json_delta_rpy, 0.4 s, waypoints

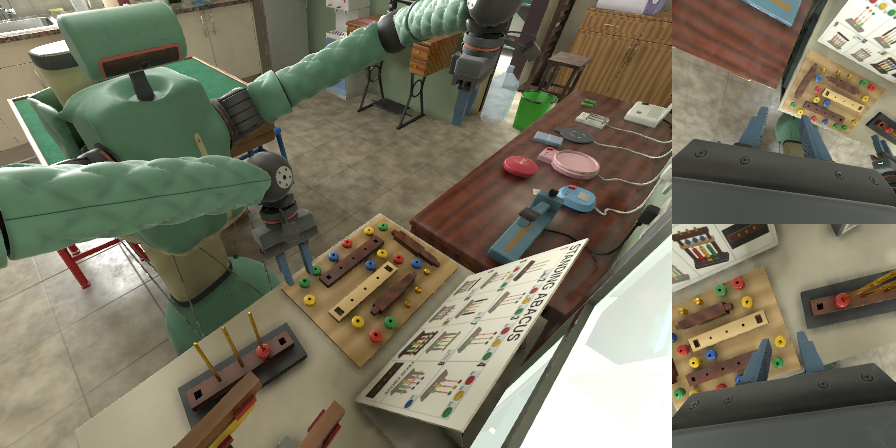R 587 -78 148, 35 -13 -93, -32 -95 1, 37. L 717 331 364, 0 0 -100, 0 -100 0, 44. Camera 877 -355 675, -41 58 -70, 81 58 0

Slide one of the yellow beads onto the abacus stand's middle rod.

{"right": {"position": {"x": -1.8, "y": 24.0, "z": -82.5}, "rotation": {"roll": 0.4, "pitch": -0.1, "yaw": 0.1}}, "left": {"position": {"x": -0.5, "y": -0.8, "z": 0.4}}}
